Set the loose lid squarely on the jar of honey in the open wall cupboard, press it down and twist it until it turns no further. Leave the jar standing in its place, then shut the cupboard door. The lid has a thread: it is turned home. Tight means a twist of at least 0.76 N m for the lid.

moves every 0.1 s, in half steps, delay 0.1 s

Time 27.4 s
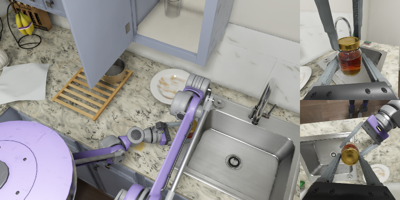C553 R529737390500600500434500576058e483689299 L533749391595521521521500402069e401686328

R500506500500596500500
R500506498500590500500
R498506498500576500500
R498506500500562500500
R498506500500556500500
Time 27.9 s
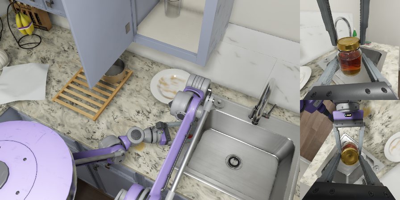C553 R529737390500600500502500600058e483689299 L533749391595521521521500402069e401686328

R498506500500556500500
R498506500500556500500
R498504500500556500500
R498506500500556500500
R498506500500556500500
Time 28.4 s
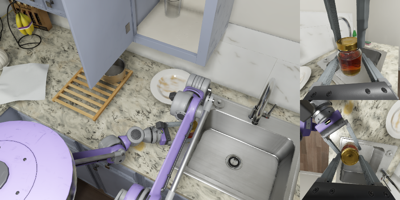C553 R529737390500600500549500587058e483689299 L533749391596521520520500402069e401686328

R498506500500558500500
R498504500500556500500
R498506500500544500500
R500506502500534500500
R500504500500528500500
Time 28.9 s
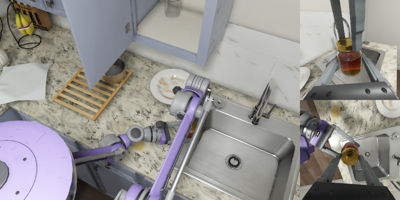C553 R529737390500600500576500565058e483689299 L533749391596521518519500402069e401686328

R500504500500526500500
R498504500502524500500 L498498500
R500504500500524500500 L498496500
R500504500500524500500 L498496500500496500490
R500506502500526500500
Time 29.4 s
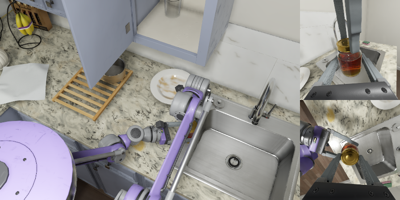C553 R529737390500600499586500552058e483689299 L533749391596522517518500402067e401686328

R500506502502528500500
R500506502502528500500
R500506500500528500500
R502506498500524500500
R502506500500522500500
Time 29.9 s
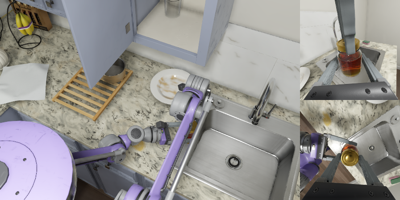C553 R529737390500600500593500537059e483689298 L533749391596522518518500402067e401686328

R502506500500520500500 L499496504500492498500
R500506500500516500500
R500506500500516500500
R500506500500518500500
R500508500500516500500
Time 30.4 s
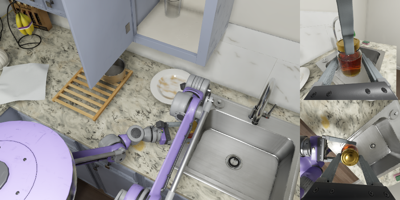C553 R529737390500600500596500529058e483689298 L533749391596522517518500402067e401686328

R500508500500514500500
hold
hold
R500506500500510500516
hold
hold
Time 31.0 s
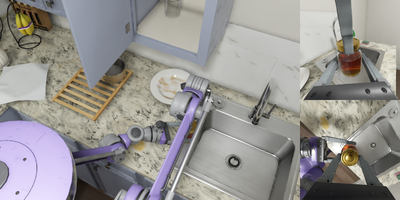C553 R529738390500600500596500527058e483689298 L533749391596522517518500402067e401686328

hold
hold
hold
R500496500
R500486500
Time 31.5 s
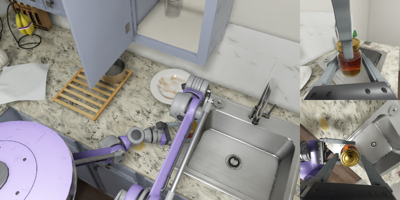C553 R529738390500600500597500523074e483689298 L533749391595521521522500402067e401686328

R500470498
R500452498
R500448500
R500458500
R500474500
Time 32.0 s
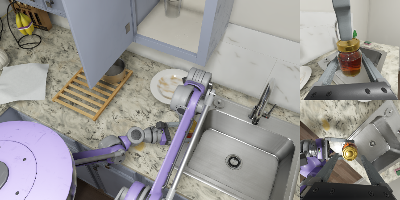C553 R529728390500600500597500523074e484689301 L533749391595521521522500402067e401686328

R500488498
hold
hold
hold
R507500493500502500500 L495498515500498500500
R517498483500506500500 L490494534500496500500
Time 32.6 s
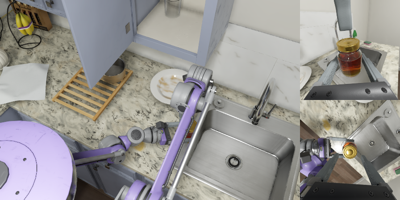C553 R529726390500600500597500523074e485689301 L533749391595521521522500402067e401686328

R529498470500510500500 L485480558500494500500
R536500463500514500500 L481462573502492500500
R532500465500512500500 L484440578502490498500
R522500475500508500500 L490426577502490498500
R512500488 L495420578500492500500
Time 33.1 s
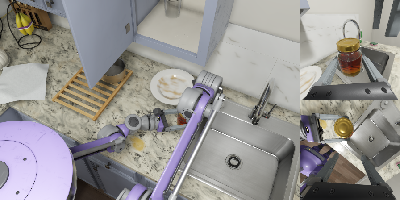C553 R537726382500600500599500513074e484688297 L529739409594521528528500404067e400686328

L499420580500492500500
L497420578500490498500
L491420573500490498500
L481414563502492498500
L475406550502492498500
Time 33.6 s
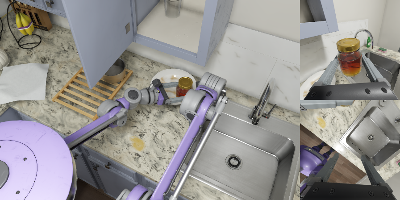C553 R538726381500600500599500513074e484688297 L527718429591522535535500406067e402687331

L471400540502490498500
L472398534502488498500
L478398537502484498500
L490402545502484498500
L505418560500488498500
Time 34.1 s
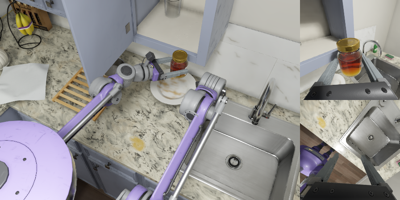C553 R538726381500600500599500513074e484688297 L521692440587521545546500411067e403687332

L520436574500494500500
L535462579500500500500
L545484575502504498500
L550500558502506498500
L549506542
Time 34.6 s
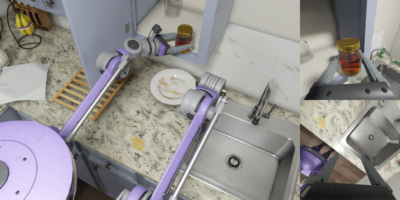C553 R538726381500600500599500513074e484688297 L529681459586521546547500412067e418695352

L544510526
L538510517
L527510511
L514510508
L505508503
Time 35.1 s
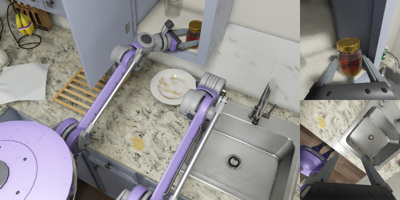C553 R538726381500600500599500513074e484688297 L539684466587521545546500411067e425701360

L502506500500500500510
hold
hold
hold
hold
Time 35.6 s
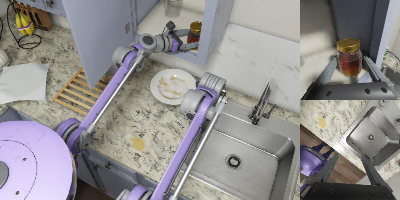C553 R538726381500600500599500513074e484688297 L540685466587521545546500411077e425701360

hold
L489500494
L475498486
L455494476
L441490467500500500460
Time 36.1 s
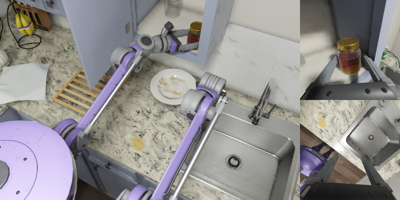C553 R538726381500600500599500513074e484688297 L536685464587521545546500411077e420697355

L440486450500500502460
L447484435501500504460
L454484421499500504500
L460484410499500506500
L460482406501500506460
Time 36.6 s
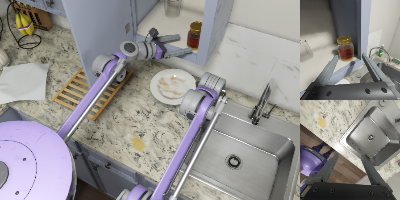C553 R538726381500600500599500513074e484688297 L522681448586523546547501411067e406688336

L454482407501502506460
L446484410499502506460
L441486416498504509469
L434488421496504509500
L427490426493504507500
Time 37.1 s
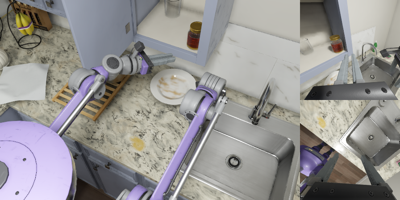C553 R538726381500600500599500513074e484688297 L507677424585529544545504411000e391686317

L422492431492502510500
L415494437492502510500
L410498444490502512500
L406500453488500514500
L403502460489498516500
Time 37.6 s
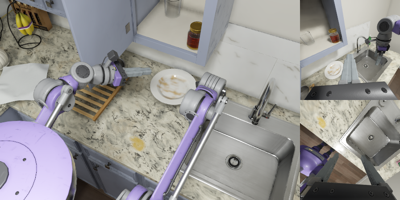C553 R538726381500600500599500513074e484688297 L485675406583540540543501410000e383689301

L401502464489496516500
L398504467489496516500
L397506471487496519500
L395506475485494519500
L395504481485494519500
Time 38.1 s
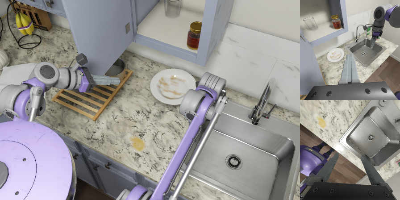C553 R538726381500600500599500513074e484688297 L458676397574556538546498411000e391691291

L393500494485494519500
L396496512485494519500
L405494536487496515500
L417494558488500510500
L440492579491504504500
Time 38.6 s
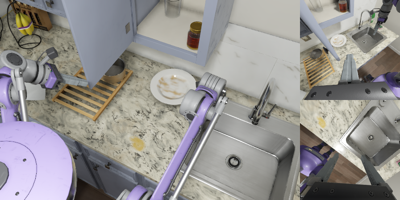C553 R538726381500600500599500513074e484688297 L431675399563570533551494414000e403688304

L463492593493506497500
L492492595496506491500
L513490589499508486500
L523492565500508488500
L520494541500504492500
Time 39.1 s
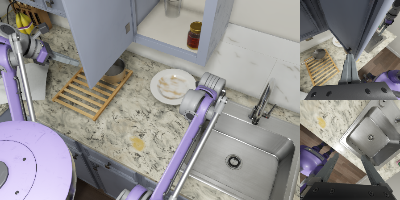C553 R538726381500600500599500513074e484688297 L427673422570567525544488411000e398686328

L512496520
hold
hold
hold
L507500497
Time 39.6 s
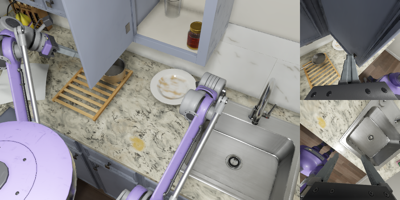C553 R538726381500600500599500513074e484688297 L429672426571565525543487411000e397686330

L516500489502502500500
L529500480502502502500
L540500474503502504500
L548500473503502504500
L552500472502504502500
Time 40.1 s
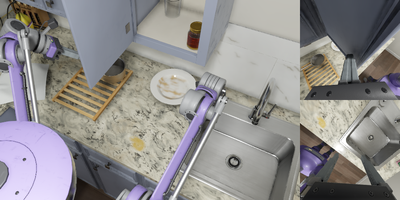C553 R538726381500600500599500513074e484688297 L436672421571566525542489410000e398686324

L560500472500506502500
L568500473500506502500
L579500475502506500500
L585500478504506497500
L590500483504508497500
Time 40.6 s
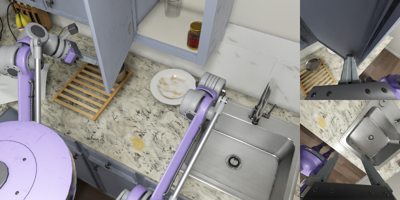C553 R538726381500600500599500513074e484688297 L454673414571567522538491408000e397686320

L592498491503508495500
L593498498505506493500
L593500505505504493500
L594500511505504493500
L593500517504502491500
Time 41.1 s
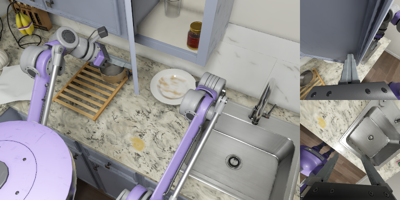C553 R538726381500600500599500513074e484688297 L479673413575563521532493406000e398686326

L590500524506500491500
L585500529506500491500
L575498530506500491500
L568498534507498493500
L561500533505496495500
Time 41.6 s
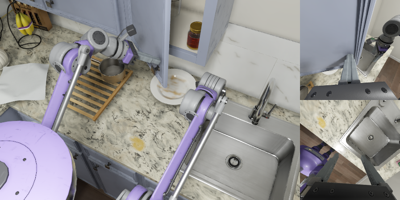C553 R538726381500600500599500513074e484688297 L501672420579556524532496405000e405687335

L555500534505496495500
L547500534505496495500
L541500533505496495500
L536500530505496495500
L532498529505496495500
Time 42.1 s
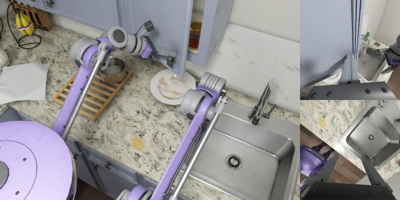C553 R538726381500600500599500513074e484688297 L514673429581552529535499406000e413691344

L530498529505496495500
L528500529505496495500
L526500528503496495500
L523500526503496495500
L519500523
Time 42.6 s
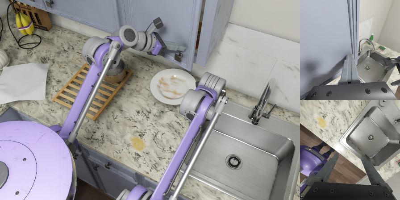C553 R538726381500600500599500513074e484688297 L522672436581547534538501408000e418694350

L516500521504498497500
L514500520503496495500
L514500518503496495500
hold
L499498496
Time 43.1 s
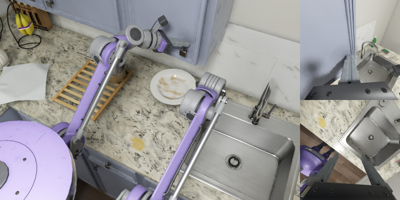C553 R538726381500600500599500513074e484688297 L526672441582543537541502409000e421696353

L487498474
L475500454502500500540
L466500437502500500540
L463500432500500500540
L465500433498500500540
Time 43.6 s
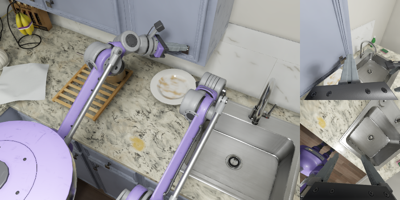C553 R538726381500600500599500513074e484688297 L521672431582543538541502409011e409688337

L468500437500500500540
L475500452500500500540
L481500467500500500533
L491502485
hold
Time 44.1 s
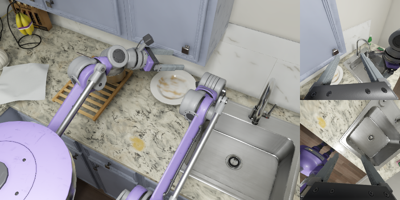C553 R538726381500600500599500513074e484688297 L514672418582542538541502409080e399686327

hold
hold
hold
hold
hold
